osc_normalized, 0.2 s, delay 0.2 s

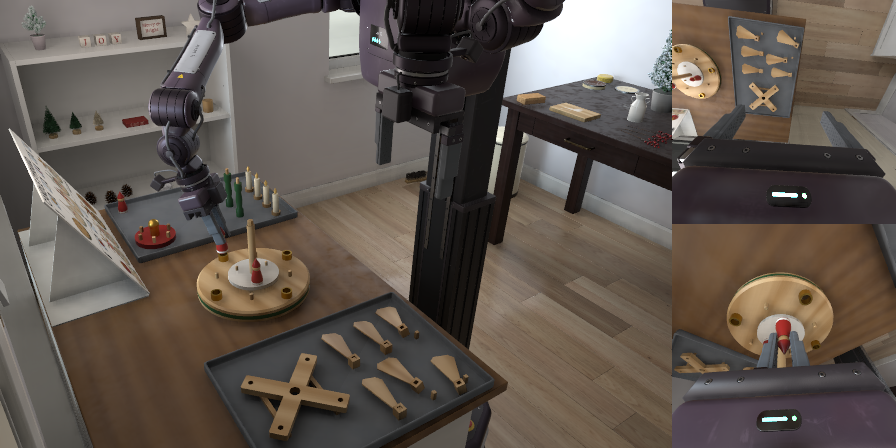R 496 -77 117, -25 24 -94, -69 -72 0, 17. L 414 399 433, 0 0 -100, 0 100 0, 110. Base. Camera 884 911 747, -49 -71 -50, -83 56 2

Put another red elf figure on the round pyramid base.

[-0.033, 0.038, -0.056, 0.000, -0.005, -0.006, 1.00, 0.000, 0.000, 0.000, 0.000, 0.000, 0.000, -1.00, 0.000, 0.000, 0.000]
